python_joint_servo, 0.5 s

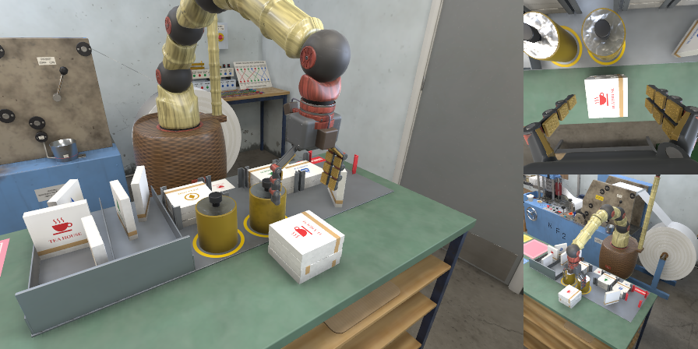R joints -3 43 16 56 0 71 3, 767 38 150, -10 0 -100, 1 100 0, 132. Torso joints 249. Base. Camera 1180 -327 456, -76 48 -43, 53 85 1
arm.servo_j([-0.048, 0.744, 0.283, 0.971, 0.007, 1.237, 0.052])
arm.gripper.move(0.132)
torso.move(0.249)
base.move(0.000, 0.000, 0.000)

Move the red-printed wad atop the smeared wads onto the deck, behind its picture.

arm.servo_j([-0.033, 0.769, 0.301, 0.954, 0.002, 1.112, 0.031])
